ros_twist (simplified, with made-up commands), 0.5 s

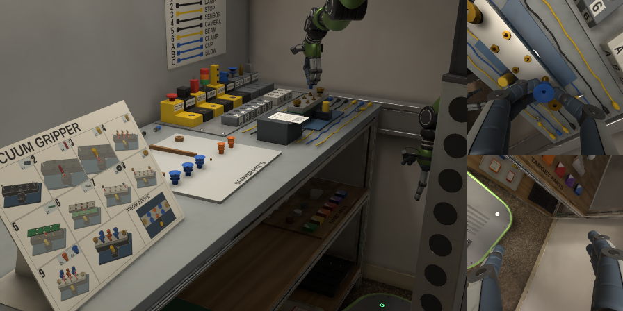R 147 -237 720, 44 -24 -87, 64 -60 49, 126, tips 0 -75 146, 12 74 147, -12 74 147. L 578 -217 992, -6 3 -100, 86 -51 -7, 16, tips 0 17 145, 12 -16 147, -12 -16 146. Base. Camera -614 1408 1440, 65 -67 -35, -71 -70 1

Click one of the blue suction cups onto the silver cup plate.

right_twist: {linear: {x: 0.000, y: 0.000, z: 0.000}, angular: {x: 0.00, y: 0.00, z: 0.00}}
right_gripper: {position: 0.126}
right_thumb: {thumb_x: 0.000, thumb_y: 0.000, thumb_z: 0.000}
right_index: {index_x: 0.000, index_y: 0.000, index_z: 0.000}
right_middle: {middle_x: 0.000, middle_y: 0.000, middle_z: 0.000}
left_twist: {linear: {x: 0.000, y: 0.000, z: -0.002}, angular: {x: 0.00, y: 0.00, z: 0.00}}
left_gripper: {position: 0.002}
left_thumb: {thumb_x: 0.000, thumb_y: 0.003, thumb_z: 0.001}
left_index: {index_x: 0.000, index_y: -0.002, index_z: 0.002}
left_middle: {middle_x: 0.000, middle_y: -0.003, middle_z: 0.002}
cmd_vel: {linear: {x: 0.000, y: 0.000}, angular: {z: 0.000}}
